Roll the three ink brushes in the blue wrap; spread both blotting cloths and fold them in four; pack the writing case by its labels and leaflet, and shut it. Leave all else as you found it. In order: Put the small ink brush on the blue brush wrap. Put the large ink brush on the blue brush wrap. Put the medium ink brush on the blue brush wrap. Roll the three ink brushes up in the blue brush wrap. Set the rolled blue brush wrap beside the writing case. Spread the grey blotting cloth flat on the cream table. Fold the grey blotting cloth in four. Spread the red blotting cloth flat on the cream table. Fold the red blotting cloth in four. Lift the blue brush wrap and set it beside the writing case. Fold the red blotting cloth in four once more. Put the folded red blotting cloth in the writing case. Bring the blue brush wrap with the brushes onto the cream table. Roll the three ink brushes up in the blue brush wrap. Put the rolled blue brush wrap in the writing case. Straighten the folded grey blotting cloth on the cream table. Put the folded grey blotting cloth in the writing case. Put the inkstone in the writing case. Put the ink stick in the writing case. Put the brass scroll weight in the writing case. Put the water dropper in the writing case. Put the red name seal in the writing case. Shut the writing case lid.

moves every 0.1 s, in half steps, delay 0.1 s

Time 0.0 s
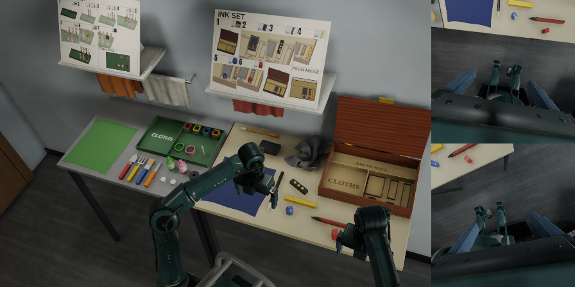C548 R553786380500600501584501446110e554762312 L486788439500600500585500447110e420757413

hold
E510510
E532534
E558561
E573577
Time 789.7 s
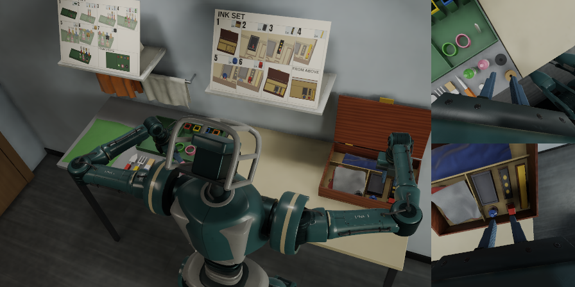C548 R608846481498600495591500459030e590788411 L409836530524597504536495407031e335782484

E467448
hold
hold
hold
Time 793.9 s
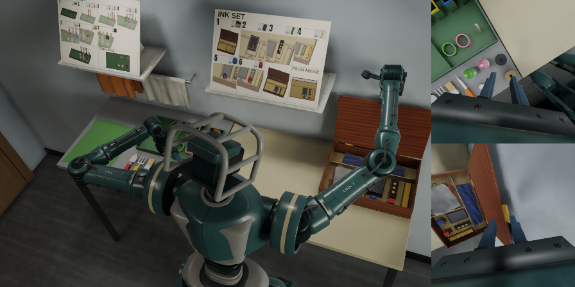C548 R613790535518590540537456582030e580769447 L409836530524597504536495407031e335782484

hold
R502508506
R506516513
R507522518
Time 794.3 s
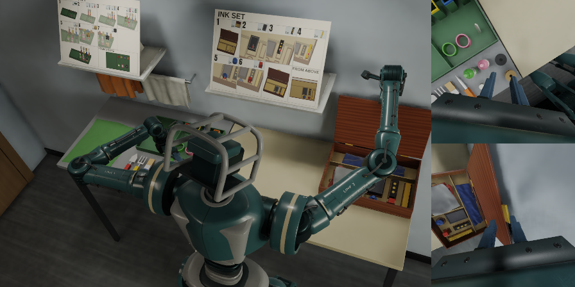C548 R613791536518590540537456582030e579770448 L409836530524597504536495407031e335782484

R507522518
R505520512
R504518507
R504516505
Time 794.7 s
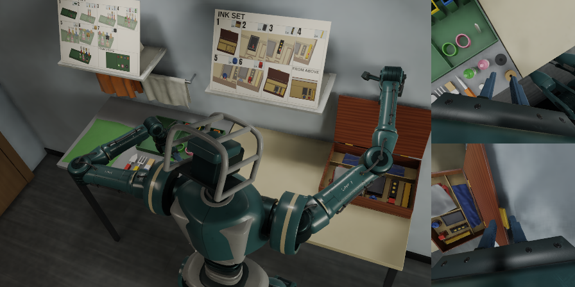C548 R614796539518590540537456582030e578771450 L409836530524597504536495407031e335782484

R504516505
R503512503
R503508503
R501504502
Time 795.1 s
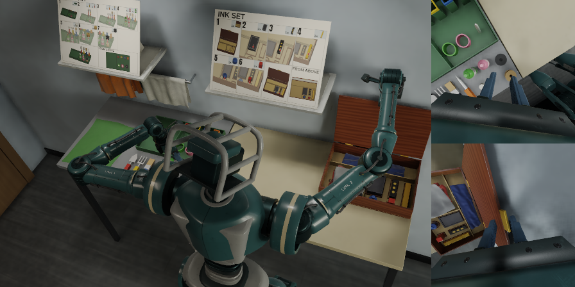C548 R615799539518590540537456582030e578772451 L409836530524597504536495407031e335782484

hold
hold
hold
R497500497500500500497
R498502494500500500496
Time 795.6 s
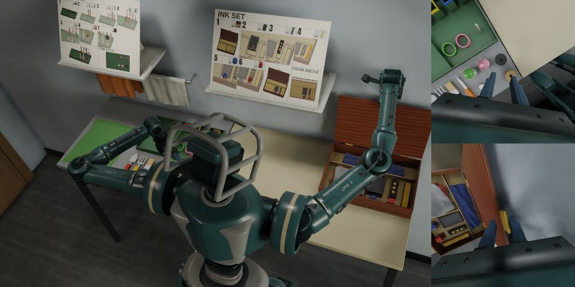C548 R615799540518590540537456582030e578773451 L409836530524597504536495407031e335782484

R495502491
R494502489
R495502488
R496502485500500500497
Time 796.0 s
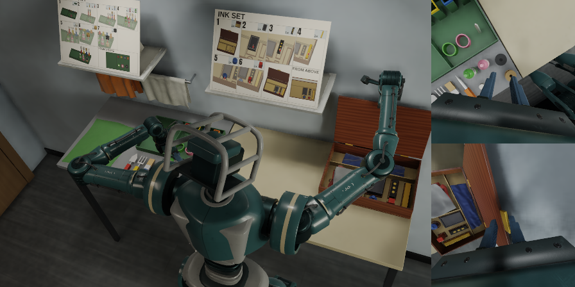C548 R614799538518590540537456582026e580774448 L409836530524597504536495407031e335782484

R491502479
R488502473
R486502467500500500500
R484502464502500499497
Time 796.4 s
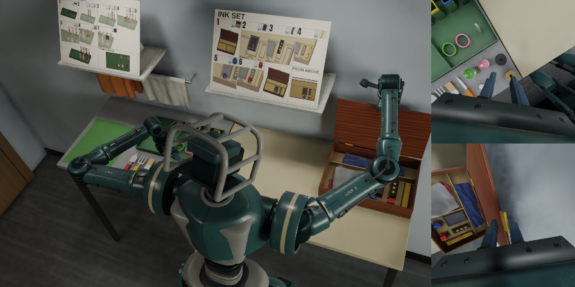C548 R612799533518590540537456582023e583775441 L409836530524597504536495407031e335782484

R485502469e517502458
R488502476
R494500487
hold
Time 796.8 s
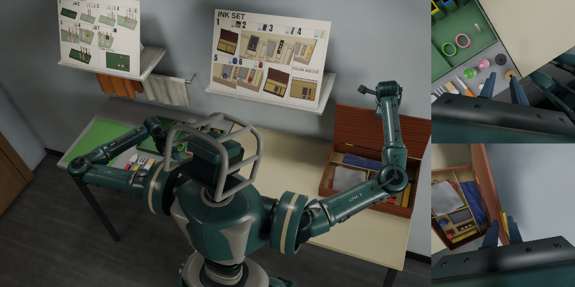C548 R609800527519589541537455581020e586776434 L409836530524597504536495407031e335782484

hold
hold
hold
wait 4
R494502487
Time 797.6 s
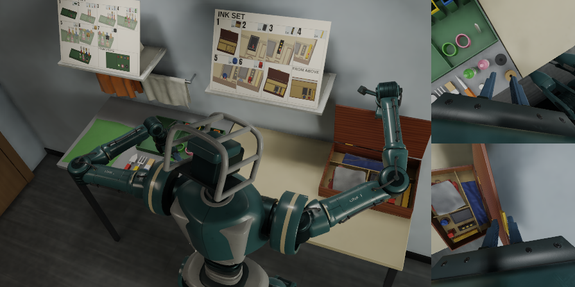C548 R609800527519589541537455581020e586776434 L409836530524597504536495407031e335782484

R487506475502500499500
R484508461504500499500
R481510458
R481512458502500499500
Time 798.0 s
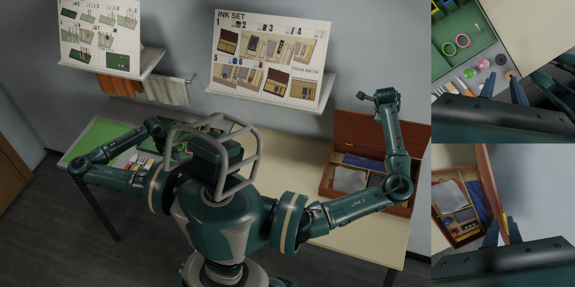C548 R606801520519588543537453580020e589778426 L409836530524597504536495407031e335782484

R481512458503500497500
R483512460504500499500
R483514460504500499500
R484516464504500499500
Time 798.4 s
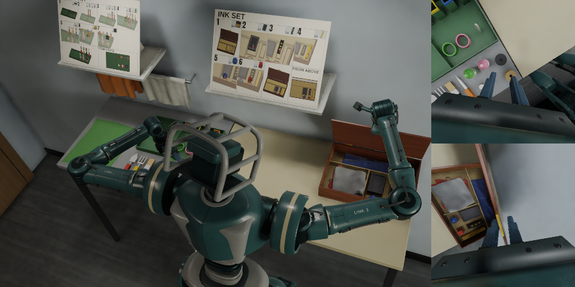C548 R602804512521587545536450579020e590780415 L409836530524597504536495407031e335782484

R484518464506500498500
R484520464506500498500
R484522464506500498500
R485522466506500498500
